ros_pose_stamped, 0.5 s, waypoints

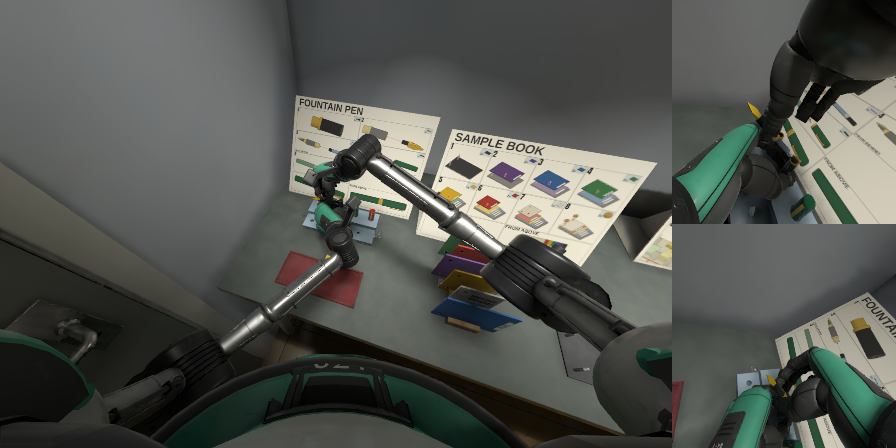R 530 40 118, -3 4 -100, 82 57 0, 9, tips 15 34 125, 24 59 126, 6 58 126, -10 40 66, -22 39 60. L 554 0 60, 77 -39 -50, -46 -89 0, 9, tips 15 -34 124, 23 -58 125, 6 -58 125, -10 -43 56, -22 -41 51. Base. Head 1 50. Camera 99 1 572, 60 1 -80, 2 -100 0
right_pose: {position: {x: 0.5303, y: 0.0401, z: 0.1178}, orientation: {x: -0.462, y: -0.887, z: -0.010, w: 0.022}}
right_gripper: {position: 0.0092}
right_thumb: {thumb_x: 0.0154, thumb_y: 0.0345, thumb_z: 0.1248}
right_index: {index_x: 0.0235, index_y: 0.0590, index_z: 0.1256}
right_middle: {middle_x: 0.0063, middle_y: 0.0584, middle_z: 0.1262}
right_ring: {ring_x: -0.0099, ring_y: 0.0402, ring_z: 0.0660}
right_little: {little_x: -0.0216, little_y: 0.0393, little_z: 0.0597}
left_pose: {position: {x: 0.5540, y: -0.0004, z: 0.0602}, orientation: {x: 0.841, y: -0.205, z: 0.487, w: 0.116}}
left_gripper: {position: 0.0090}
left_thumb: {thumb_x: 0.0151, thumb_y: -0.0342, thumb_z: 0.1244}
left_index: {index_x: 0.0231, index_y: -0.0582, index_z: 0.1254}
left_middle: {middle_x: 0.0063, middle_y: -0.0582, middle_z: 0.1250}
left_ring: {ring_x: -0.0100, ring_y: -0.0431, ring_z: 0.0559}
left_little: {little_x: -0.0218, little_y: -0.0414, little_z: 0.0509}
base: {forward: 0.0000, left: 0.0000, turn_left: 0.000}
head: {pan: 0.018, tilt: 0.874}

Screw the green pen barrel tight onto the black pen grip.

right_pose: {position: {x: 0.5303, y: 0.0400, z: 0.1177}, orientation: {x: -0.462, y: -0.886, z: -0.010, w: 0.022}}
right_gripper: {position: 0.0000}
right_thumb: {thumb_x: 0.0164, thumb_y: 0.0484, thumb_z: 0.1203}
right_index: {index_x: 0.0228, index_y: 0.0530, index_z: 0.1240}
right_middle: {middle_x: 0.0059, middle_y: 0.0509, middle_z: 0.1231}
right_ring: {ring_x: -0.0099, ring_y: 0.0402, ring_z: 0.0630}
right_little: {little_x: -0.0205, little_y: 0.0393, little_z: 0.0567}
left_pose: {position: {x: 0.5543, y: -0.0005, z: 0.0601}, orientation: {x: 0.841, y: -0.205, z: 0.487, w: 0.116}}
left_gripper: {position: 0.0000}
left_thumb: {thumb_x: 0.0168, thumb_y: -0.0491, thumb_z: 0.1196}
left_index: {index_x: 0.0216, index_y: -0.0489, index_z: 0.1219}
left_middle: {middle_x: 0.0060, middle_y: -0.0533, middle_z: 0.1230}
left_ring: {ring_x: -0.0101, ring_y: -0.0434, ring_z: 0.0558}
left_little: {little_x: -0.0213, little_y: -0.0412, little_z: 0.0514}
base: {forward: 0.0001, left: 0.0000, turn_left: 0.000}
head: {pan: 0.017, tilt: 0.874}
